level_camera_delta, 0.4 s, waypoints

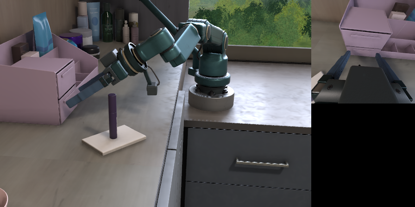R -174 316 844, -81 58 11, 13 0 99, 80. Camera 369, 0 37 93, 100 -1 0

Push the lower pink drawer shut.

R524477496500499500500
